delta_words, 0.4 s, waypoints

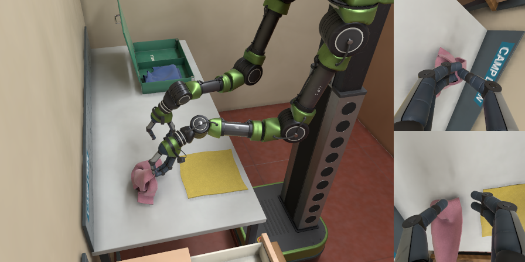R -149 1035 1185, -8 100 -2, 98 9 17, 43, tips 0 -31 145, 12 30 147, -12 29 147. L -148 989 931, -51 81 -30, -70 -59 -41, 0, tips 0 4 142, 12 -4 143, -12 -7 144. Base. Camera 1953, 0 65 76, 100 -1 0

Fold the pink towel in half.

R right 0 open 1i500500500m500500500 L right 11 up 15 near 10 ccw 3 tipright 1t500478486i500517491m500520489 B500500500
